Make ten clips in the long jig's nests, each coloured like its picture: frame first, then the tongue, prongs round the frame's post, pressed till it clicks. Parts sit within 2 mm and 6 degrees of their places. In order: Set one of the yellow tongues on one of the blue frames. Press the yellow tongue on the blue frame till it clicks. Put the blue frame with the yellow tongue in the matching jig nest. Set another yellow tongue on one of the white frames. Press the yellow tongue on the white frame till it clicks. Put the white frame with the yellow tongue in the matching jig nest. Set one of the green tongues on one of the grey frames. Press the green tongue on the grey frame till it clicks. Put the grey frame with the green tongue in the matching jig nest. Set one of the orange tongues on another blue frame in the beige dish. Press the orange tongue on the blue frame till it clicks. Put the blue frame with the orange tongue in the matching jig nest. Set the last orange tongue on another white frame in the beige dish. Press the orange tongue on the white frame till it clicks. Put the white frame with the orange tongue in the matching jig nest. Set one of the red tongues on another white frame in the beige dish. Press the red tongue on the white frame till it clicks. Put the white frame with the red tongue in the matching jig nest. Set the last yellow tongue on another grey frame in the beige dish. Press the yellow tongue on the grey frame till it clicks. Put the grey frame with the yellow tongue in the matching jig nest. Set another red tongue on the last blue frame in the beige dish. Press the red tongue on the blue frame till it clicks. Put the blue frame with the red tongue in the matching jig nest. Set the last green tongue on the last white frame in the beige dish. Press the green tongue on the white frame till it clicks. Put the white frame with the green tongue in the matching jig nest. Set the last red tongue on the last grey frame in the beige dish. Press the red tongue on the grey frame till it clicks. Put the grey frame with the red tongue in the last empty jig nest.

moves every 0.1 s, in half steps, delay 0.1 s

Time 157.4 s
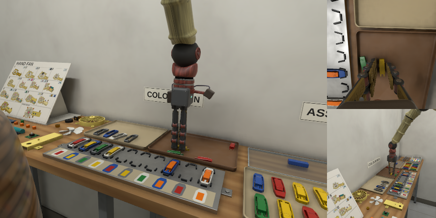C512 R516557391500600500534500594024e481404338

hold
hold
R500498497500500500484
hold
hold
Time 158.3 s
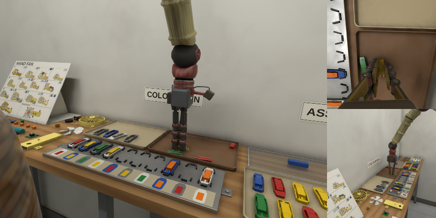C512 R516558391500600500534500594014e481405338

hold
hold
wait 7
R499476498
R497460500
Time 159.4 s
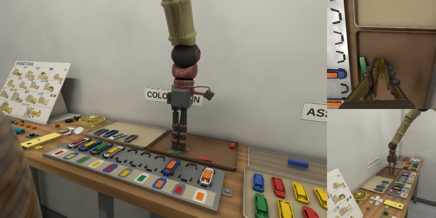C512 R516557391500600500534500594013e481404338

R483460508500510500500
R464476512500522500500
R438484524499538498500
R415484534499552498500
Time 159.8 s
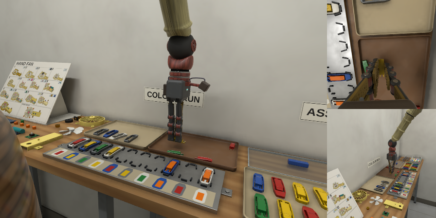C512 R511551393501600500544500590013e478400337

R397486540499562496500
R388488541499568496500
R385490544502572496500
R386494545503572498500
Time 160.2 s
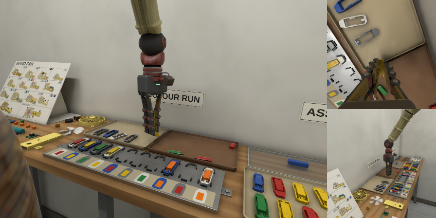C512 R490549402504600498579498561013e465398341

R388498544503572498500
R388500544502572496500
R388502544502572496500
R390506543505572496500
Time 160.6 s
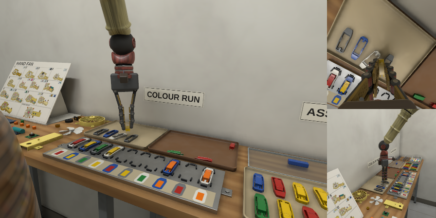C512 R463550413507600497599494508013e447400348

R399508538505566496500
R412510533505558496500
R434510525503544498500
R456510515503530500500
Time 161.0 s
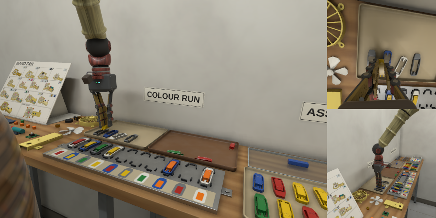C512 R444552421509600496594490468013e436405353

R480504507503514500500
R496498501
hold
hold
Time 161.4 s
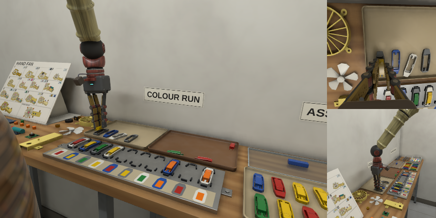C512 R442553422508600497592491462013e434406353

hold
hold
hold
R502496496
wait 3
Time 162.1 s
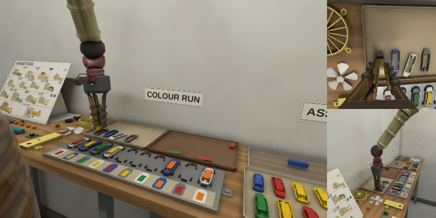C512 R442553422508600497592491462013e434406353

R500504500
R498510501
R500512500
R500508497
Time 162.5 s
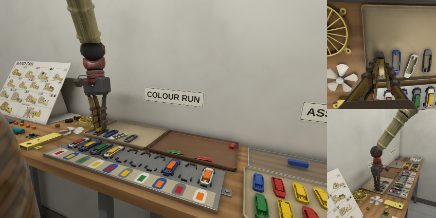C512 R442556422509600496592491462013e434408354

R500502497
hold
R498500497
R496500498
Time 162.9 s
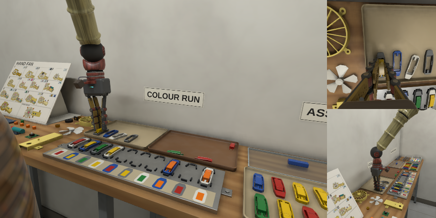C512 R442556422509600497592491462013e434409355

R496500498
R496500498
hold
hold
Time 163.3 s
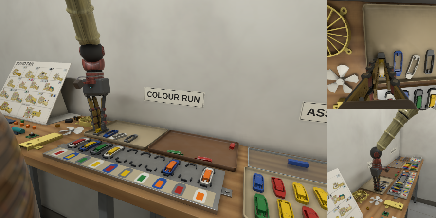C512 R441556423509600497592491462013e434409355

hold
R500498497
R500498497501500502510
R500498497501500502506
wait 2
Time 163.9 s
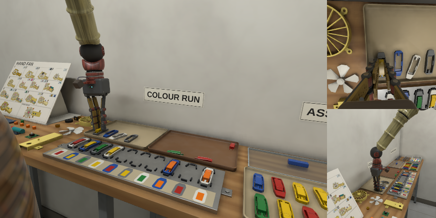C512 R441556423508600497592491462013e434409355

R502498496500500500500
hold
R502494496
R500490497
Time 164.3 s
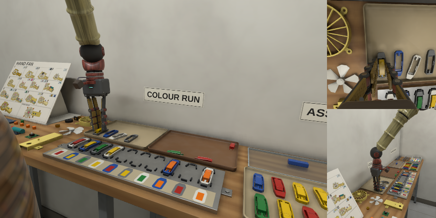C512 R441556423508600497592491462019e434409355

R500488497
R502488496501500502500
R504492495501500504500
hold
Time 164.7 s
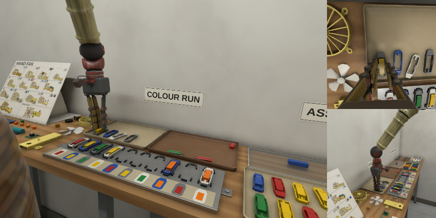C512 R441555422508600497592492462020e435407354

hold
R500496497
R500496497500500500487
hold
R500496497
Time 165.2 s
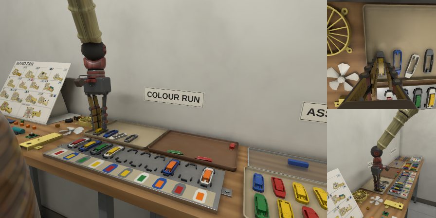C512 R441555422506600497592493462020e435407354

hold
hold
hold
hold
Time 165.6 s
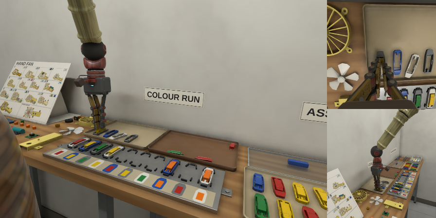C512 R441555422506600497592493462003e435407354

R502502496
R502506496
R502510493
R503516490
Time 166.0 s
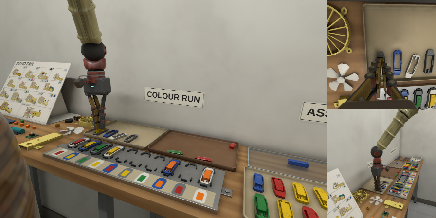C512 R441555422506600497592493462003e435408354

R503522488
R504528485
R504532485
R504538482
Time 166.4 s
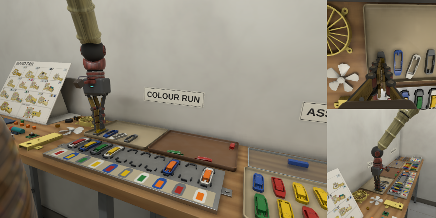C512 R441556422506600499592494462000e435408354

R503540480497500500500
R502542479
R503540480
R500540480
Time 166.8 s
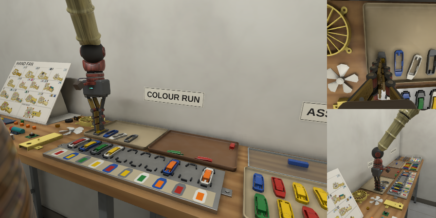C512 R441557422506600499592494462000e435409355

hold
R502542479
hold
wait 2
R502530483
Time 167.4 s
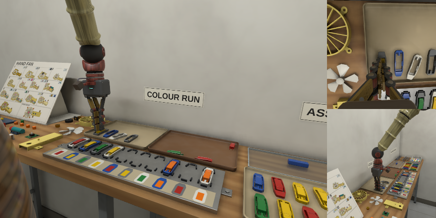C512 R441557422507600499592494462000e435409355

R502520486
R503512490
R504502492498500501525
R505494494500500507500
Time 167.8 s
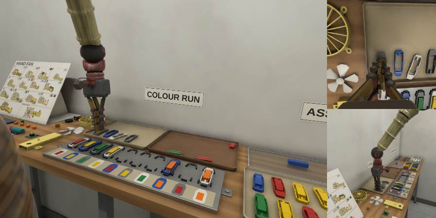C512 R441557422507600498592493462000e435409355

R505488494505500514500
R505488494
hold
R500500497
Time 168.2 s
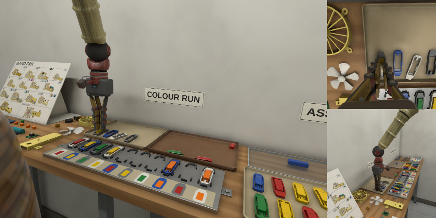C512 R442555422500600500592500462013e437407353

R499506498
R500508497
R502506499
hold
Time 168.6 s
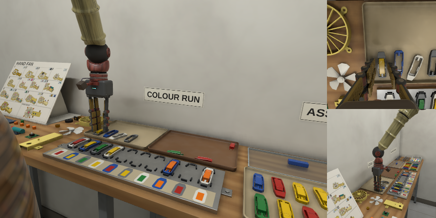C512 R441557422501600500592499462031e437408354

R500498497
R500496497501500502486
hold
hold
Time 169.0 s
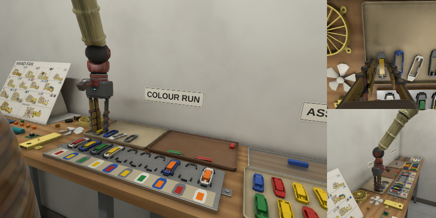C512 R442558422500600500592500462031e437408354

hold
hold
hold
hold
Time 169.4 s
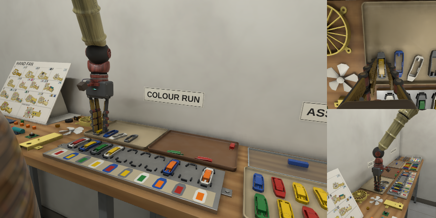C512 R442558422500600500592500462023e438408354

hold
R500498497500500500490
hold
hold
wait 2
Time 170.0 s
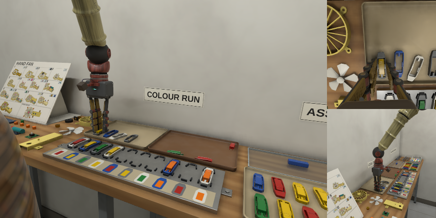C512 R442558422500600500592500462023e438408354

hold
hold
hold
R500478497
R504460495
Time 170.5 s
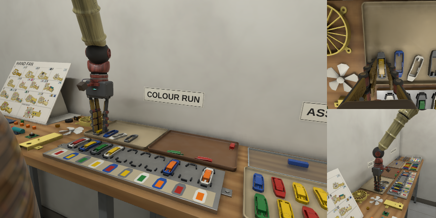C512 R442557422500600500592500462022e438407353

R514458485
R526472465498502501500
R545480444497502502500
R563480428496502501500
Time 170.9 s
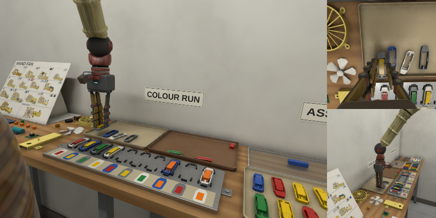C512 R446551416499600500592500461022e441401349

R576484411496500501500
R580488403496500501500
R583492400494502502500
R583496400
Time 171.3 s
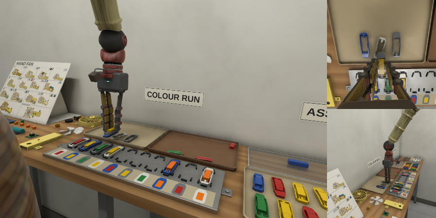C512 R460549399498600498592501461022e448395342

R583500400493502500500
R581504402
R576506408496500501500
R567510420496500501500
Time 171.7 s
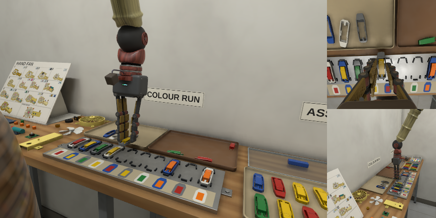C512 R479550377496600494591501460022e461390332

R550512440
R533510460496500498500
R517506480
hold
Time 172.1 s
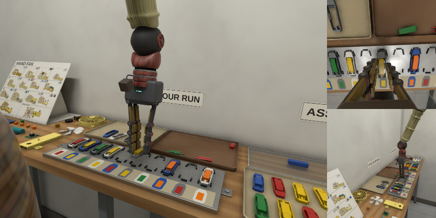C512 R486552367496600492591500459022e467391330

hold
R499496498
hold
R500502497
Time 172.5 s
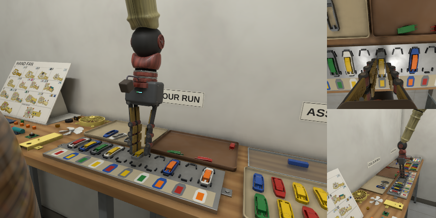C512 R486552367497600492591500459022e467391330

R500508497501502502500
R500510497
R500508497
R500504500
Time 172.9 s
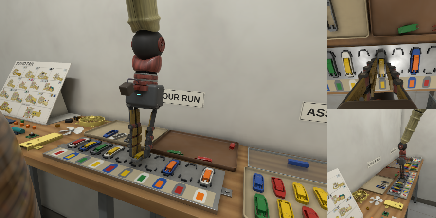C512 R486554367496600492591500459022e467392330

R500500500502500499500
R501498502503502498500
R500500500505502496500
R500500500506502498500
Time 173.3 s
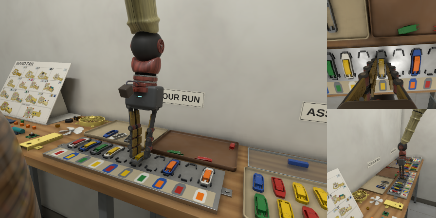C512 R486555368498600494591500458022e467393331

R500498497506500498500
R500498497506498498500
R500498497
R500498497502496499500
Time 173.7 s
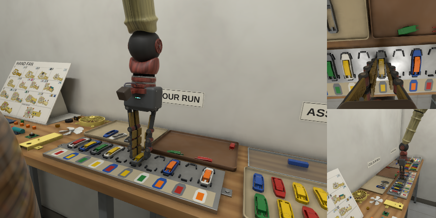C512 R486555368499600498591500458022e467392330

R502498496502496499500
R502500496
R499500496504502499500
hold
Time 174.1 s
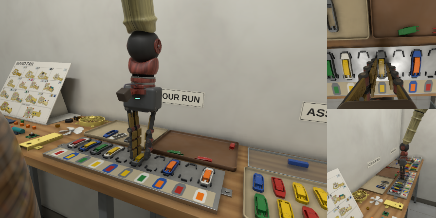C512 R486556368500600499591500459022e467392329

R499500496
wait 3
R500498497500500500510
R500498497500500500509
hold
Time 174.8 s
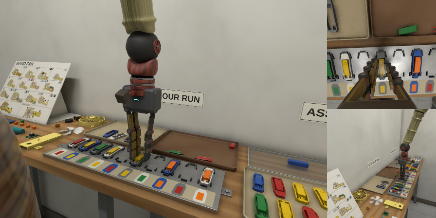C512 R486556367500600500591500459022e467392329

hold
hold
hold
R500486500
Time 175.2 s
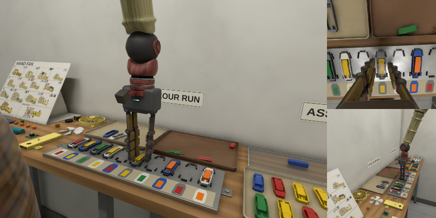C512 R486556367500600500591500459031e467392329

R502468499
R512458499502500499517
R530464500500498500500
R556476505500496500500
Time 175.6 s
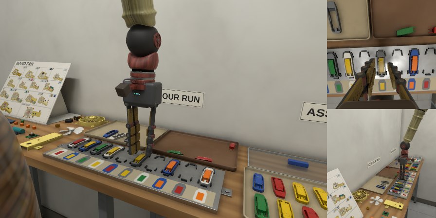C512 R488551367500600500591500459031e466388326

R588482514500494500500
R612488516500494500500
R628494517500492500500
R628502517500492500500
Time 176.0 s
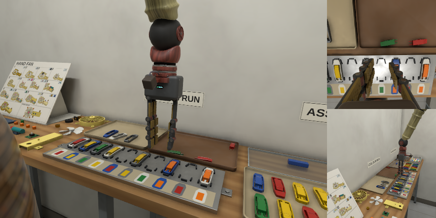C512 R503548370500600500593500462042e474389325

R618510514500492500500
R593514510500492497500
R565516506500494497500
R536512505
